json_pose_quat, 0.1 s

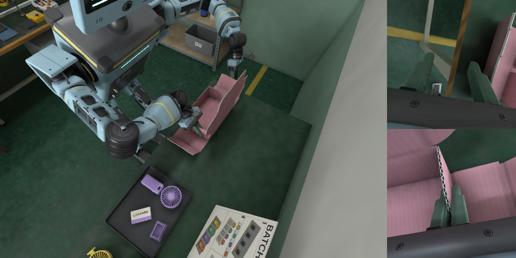R 529 -24 810, 66 0 -75, -1 -100 0, 3. L 500 374 815, 28 -31 -91, -1 -95 31, 50. Base. Camera 723 -425 1596, -26 44 -86, 84 55 2
{"right": {"position": [0.529, -0.024, 0.810], "rotation": [0.000, -0.936, 0.004, -0.353], "gripper": 0.003}, "left": {"position": [0.500, 0.374, 0.815], "rotation": [0.159, 0.977, 0.016, 0.139], "gripper": 0.050}, "base": [0.000, 0.000, 0.000]}

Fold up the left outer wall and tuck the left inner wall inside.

{"right": {"position": [0.529, -0.024, 0.805], "rotation": [0.001, -0.934, 0.004, -0.358], "gripper": 0.004}, "left": {"position": [0.499, 0.343, 0.820], "rotation": [0.211, 0.968, 0.022, 0.136]}}
